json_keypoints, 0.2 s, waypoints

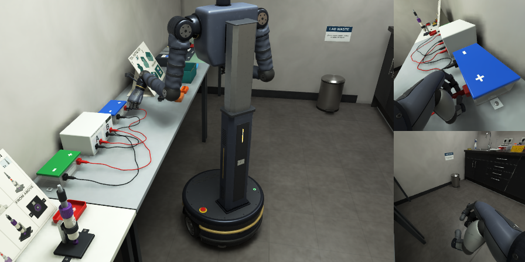R 436 -293 105, 61 -8 -79, -12 -99 1, 13, tips 17 27 106, 17 67 107, 6 43 74, -10 40 66, -22 39 59. L 372 440 32, 22 26 -94, 77 -64 0, 2, tips 17 -35 105, 18 -59 109, 7 -45 62, -10 -43 55, -22 -42 50. Base. Camera -1362 914 885, 76 -41 -50, -48 -88 -2
{"right": {"points": [363.4, -282.7, 199.4, 438.2, -276.2, 104.4, 434.3, -308.9, 104.8], "thumb": [17.1, 27.3, 105.8], "index": [17.4, 66.9, 107.4], "middle": [6.4, 43.4, 74.3], "ring": [-9.9, 40.5, 65.9], "little": [-21.7, 39.4, 59.2]}, "left": {"points": [345.8, 408.6, 144.6, 380.7, 433.3, 32.0, 363.6, 447.4, 32.0], "thumb": [16.9, -34.7, 105.5], "index": [18.4, -58.8, 108.7], "middle": [6.6, -44.8, 62.4], "ring": [-10.5, -42.9, 55.5], "little": [-22.2, -42.0, 50.3]}, "base": [0.0, 0.0, 0.000]}

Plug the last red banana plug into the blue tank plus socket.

{"right": {"points": [363.8, -281.7, 199.5, 438.6, -275.7, 104.4, 434.3, -309.0, 104.9], "thumb": [17.6, 26.7, 105.9], "index": [17.2, 67.3, 107.3], "middle": [6.4, 43.5, 74.5], "ring": [-9.9, 40.6, 65.7], "little": [-21.5, 39.4, 59.3]}, "left": {"points": [345.1, 409.2, 143.7, 381.6, 432.2, 30.9, 361.0, 449.2, 30.8], "thumb": [16.9, -30.7, 105.5], "index": [17.4, -61.9, 107.7], "middle": [6.6, -44.7, 62.4], "ring": [-10.7, -43.8, 54.8], "little": [-21.6, -41.3, 51.0]}, "base": [-0.3, 0.0, 0.001]}
